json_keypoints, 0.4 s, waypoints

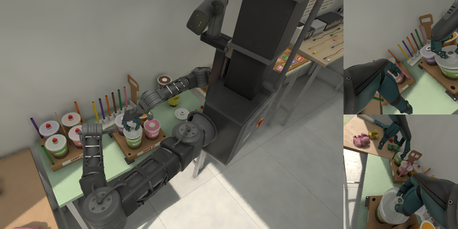R 411 179 185, -3 -1 -100, 77 64 -3, 19, tips 15 30 124, 24 64 126, 6 64 124, -10 43 55. L 450 364 222, 0 0 -100, -94 34 0, 89, tips 14 5 124, 24 -98 126, 6 -99 125, -10 -40 66. Base. Camera -206 662 1151, 41 -53 -74, -75 -66 6
{"right": {"points": [414.8, 180.2, 304.9, 395.8, 166.3, 185.6, 425.8, 191.1, 184.3], "thumb": [15.0, 29.6, 123.8], "index": [23.6, 63.5, 125.5], "middle": [5.8, 63.6, 124.5], "ring": [-9.9, 42.8, 55.2]}, "left": {"points": [450.5, 363.7, 342.4, 399.3, 382.5, 222.4, 501.7, 345.7, 222.3], "thumb": [14.5, 5.2, 124.3], "index": [23.9, -98.4, 125.7], "middle": [6.1, -98.9, 125.2], "ring": [-9.9, -40.0, 65.9]}, "base": [0.0, 0.0, 0.000]}

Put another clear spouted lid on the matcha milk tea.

{"right": {"points": [426.0, 185.0, 286.4, 405.1, 172.1, 168.3, 423.7, 187.4, 165.9], "thumb": [18.1, 52.5, 115.2], "index": [22.1, 49.3, 121.3], "middle": [5.4, 54.4, 120.8], "ring": [-9.9, 42.9, 55.2]}, "left": {"points": [450.6, 363.8, 342.5, 399.4, 382.5, 222.6, 501.8, 345.8, 222.5], "thumb": [14.6, 5.5, 124.2], "ring": [-9.9, -40.5, 65.4]}, "base": [0.0, -0.1, 0.000]}
